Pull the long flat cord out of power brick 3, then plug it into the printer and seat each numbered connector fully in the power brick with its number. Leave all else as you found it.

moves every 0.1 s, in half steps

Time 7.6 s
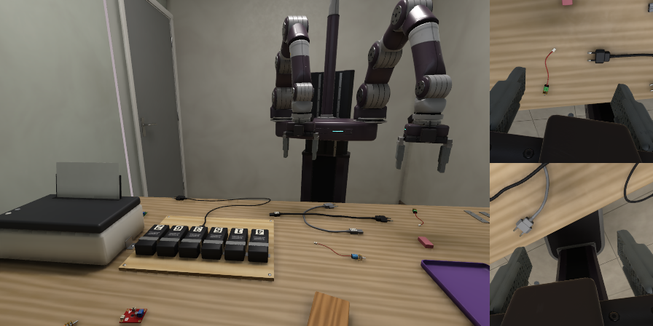C514 R550550465500600501409500542094e549432499 L629550419500600500409500541094e631434457

R498498502 L498498502
R475492507495502503500
R440482515483504508500
R416476520478504511500
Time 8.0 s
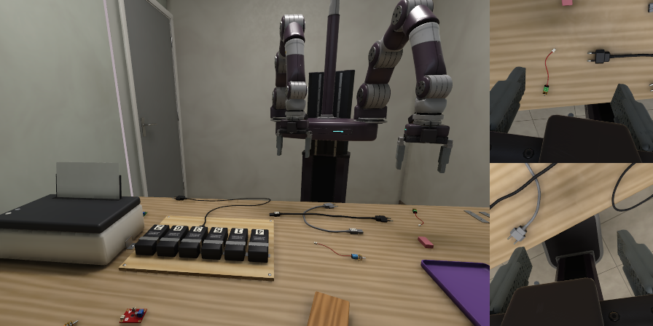C514 R544548466497600495410500543094e547430503 L629550419500600501409500541094e631434457

R409474522478504511500
R409474522478506513500
R409474522476506513500 L500498502
R409472522476506513500
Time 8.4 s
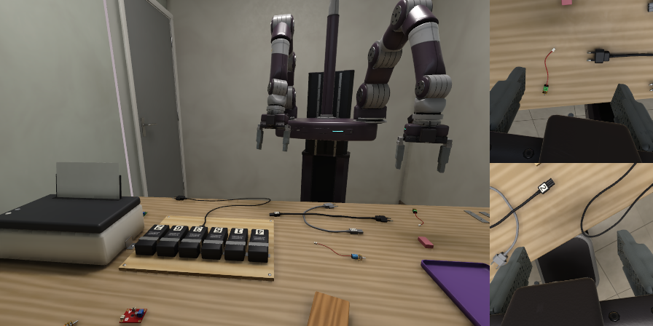C514 R523543472488596476412500547094e540426514 L629550419500600501409500541094e631434457

R409470522478506513500
R409470522479506515500
R407470522479506515500
R407468524478506513500
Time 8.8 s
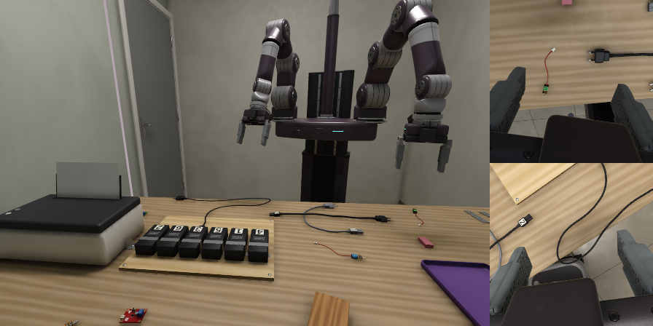C514 R503537476478589461413501550094e537426527 L629550420500600501409500541094e631434457

R409468524478506513500e484498528
R430476517484504512500e487498517
R467486509492502508500e493498508 Le500498500
hold
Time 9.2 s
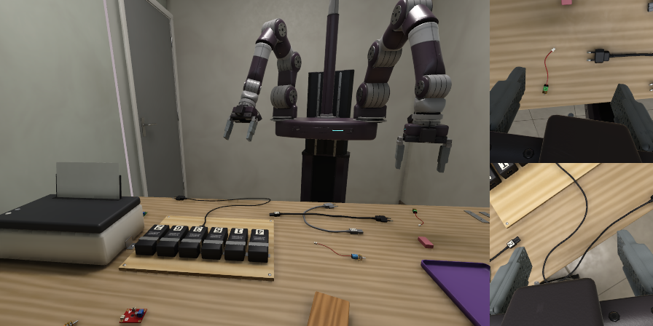C514 R492534479472584453414501552094e533425531 L629550420500600500409500541094e631434457

R498496502500502502500
hold
hold
B501498501
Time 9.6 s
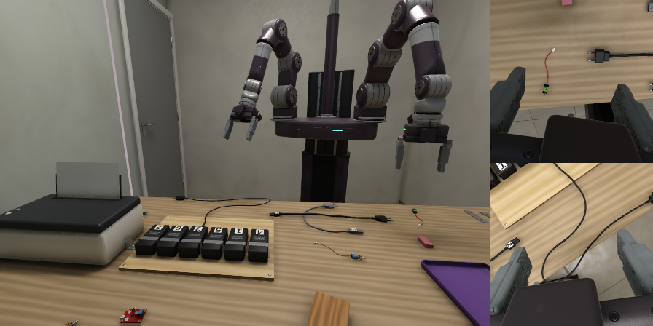C514 R492533479471584454415500552094e534425531 L629550420500600500409500541094e631434457

B504492503
B507484507
B511476510
B514469513
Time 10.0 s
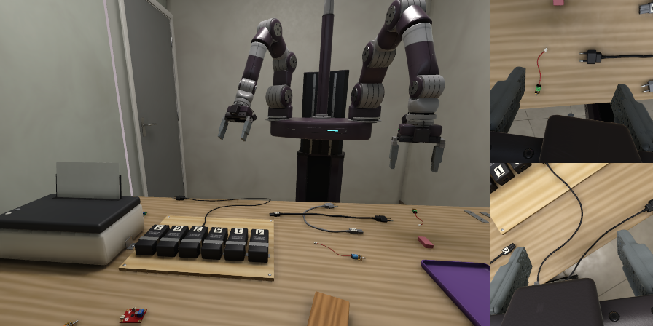C514 R485533477472584453414500550094e527425530 L624550420500600500408500539094e625434458

B517462516
B521456518
B523450520
B525446522
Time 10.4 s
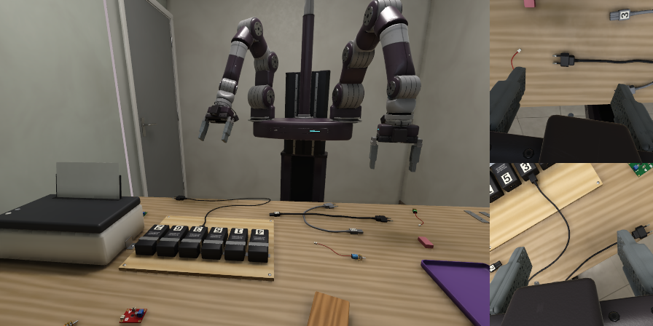C514 R469533471475584452411500546094e507425525 L610550421500600500406500534094e609434459

B527442524
B529440526
B530438526
B530437526
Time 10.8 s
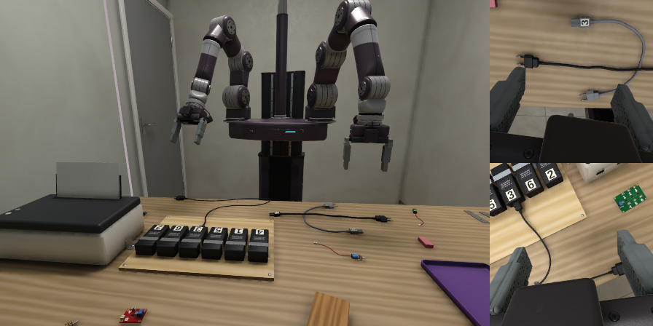C514 R442533459479584450408500538094e479425518 L587550422500600500403500526094e586434459

B529438526
B528439526
B527442524
B526445523
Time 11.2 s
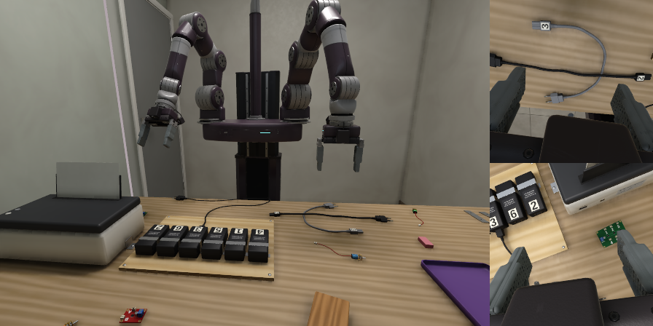C514 R420533447483584448405500531094e451425508 L567549421500600500402500519094e563434457

B524449521
B521455519
B518461516
B515468513
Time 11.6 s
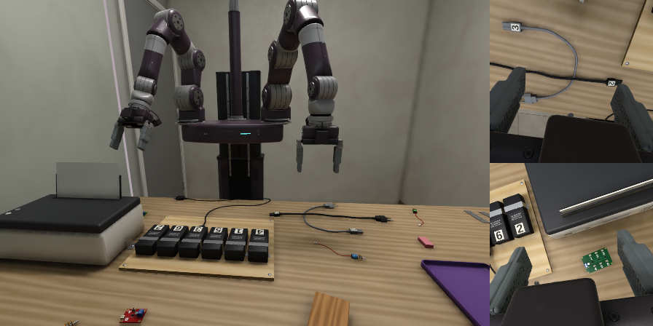C514 R404534436486584447403500526094e431425499 L552550418500600500401500513094e545434455

B512475511
B508482508
B504490504
hold
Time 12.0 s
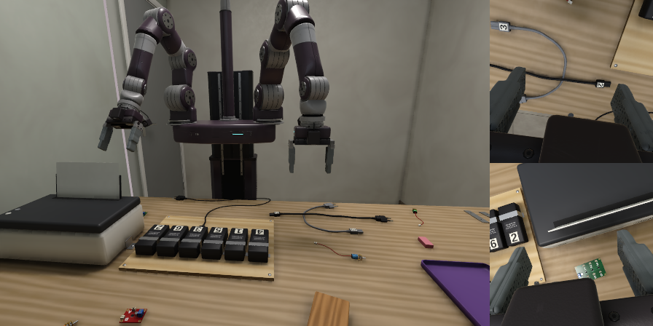C514 R398534432487584447403500524094e423425495 L547550418500600500401500511094e538434454

hold
hold
hold
hold
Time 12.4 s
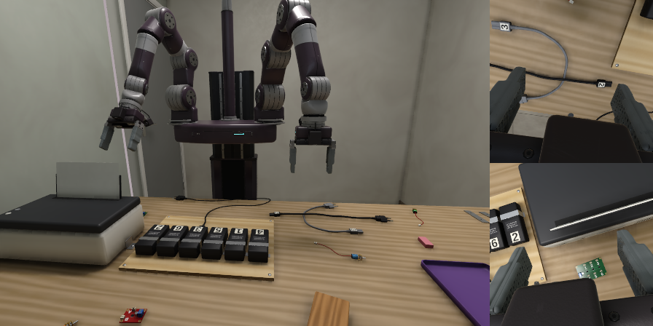C514 R399533433487584447403500524094e423425494 L548550418500600500401500511094e538434454

hold
hold
hold
R544508503500498500485e516506507 Le500500498
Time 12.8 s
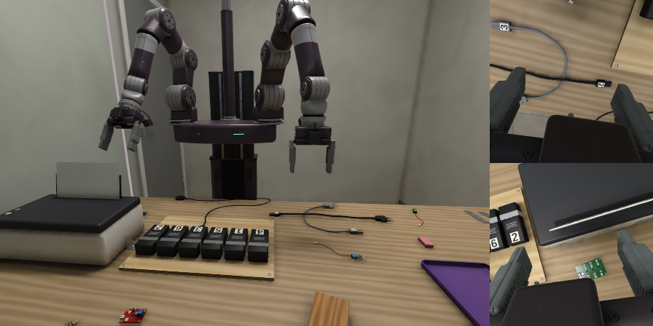C514 R400534433487584447403500524094e423425494 L548550418500600500401500511094e538434454

R584518502500496500476e529508502
R603522504502496500500e530506487
R610526505502496498500e532498458 Le500498500
R609534503502494498500e538500432 Le500500502
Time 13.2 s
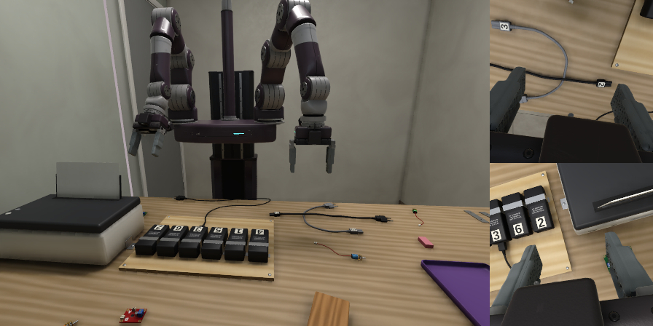C514 R422539432488584448402500522070e430426491 L548550418500600500401500511094e538434454

R604540500502494500500
R600548497502494498500
R597556495502494498500
R590564493502494498500e573554439 Le500500502
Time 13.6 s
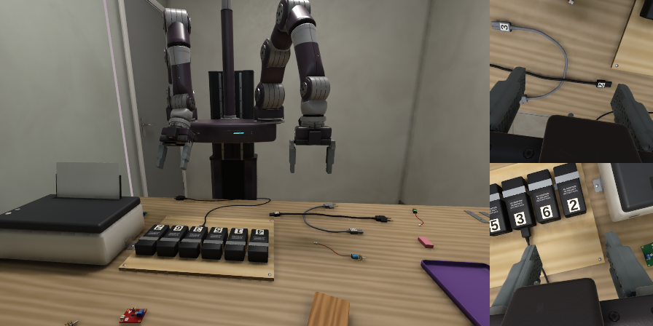C514 R443551430489585449402498519070e443432476 L548550418500600500401500511094e538434454

R582572490502494498489e570562444
R577578487501494496500e567570449
R573580486501494496482e563576460 Le500502500
R570582485502494498500
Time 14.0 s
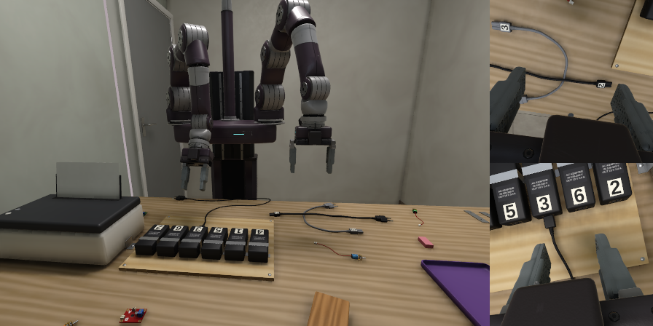C514 R459568426491586450401499515050e458448465 L548550418500600500401500511094e538434454

R569580487502494498500
R546552494502494498500
R518518500
hold
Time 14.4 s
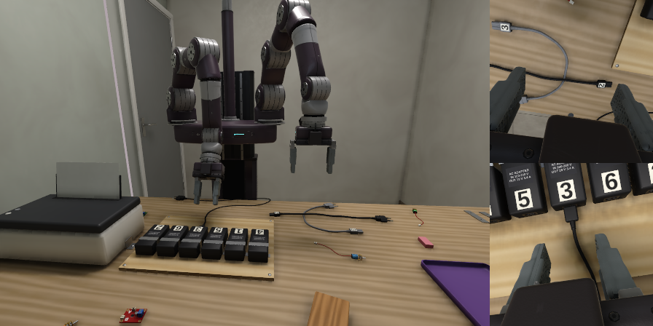C514 R467577424493586450401499513050e467459461 L548550418500600500401500511094e538434454

hold
hold
hold
R493520477500500500490
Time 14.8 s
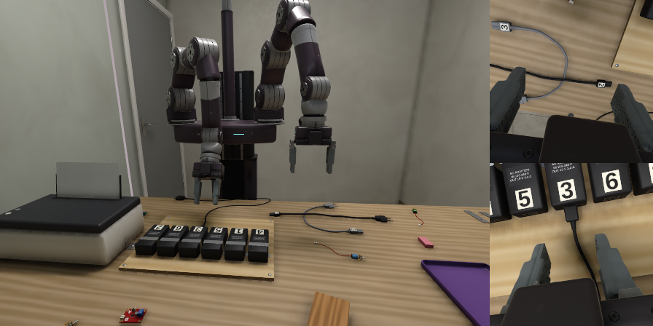C514 R467577424493587450401500513050e467459461 L548550418500600500401500511094e538434454

R488542454
R490546455
R494542471500498498500
R496536482
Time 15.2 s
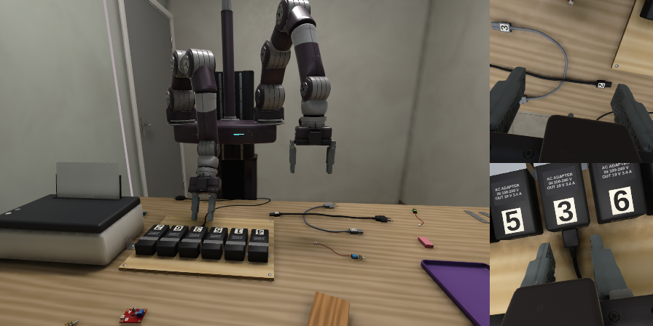C514 R465588415494587451401500512040e464468454 L548550417500600500401500511094e538434454

R498530490
R499524494
R497516497
R498508498
